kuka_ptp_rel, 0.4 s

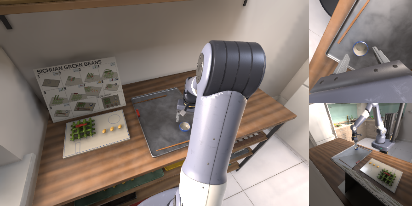R joints 25 30 97 0 53 7, 430 -170 79, 0 1 -100, 53 85 0, 74. Torso joints 505. Base. Camera 19 128 674, 68 -21 -70, -30 -95 0

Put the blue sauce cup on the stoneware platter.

PTP_REL {A1 0.16, A2 0.78, A3 0.35, A4 0.00, A5 -1.12, A6 -0.16}
